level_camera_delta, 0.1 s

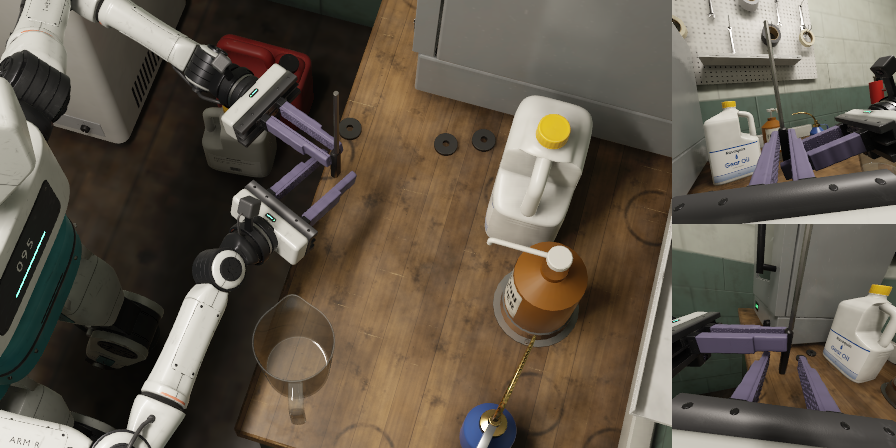R -19 1572 728, 63 26 73, 76 0 -65, 48. L -26 1532 739, 75 -14 -64, -65 0 -76, 15. Camera 1702, -1 93 38, 100 1 0

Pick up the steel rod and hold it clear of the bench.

R502500504500500500500 L500500500500500500485
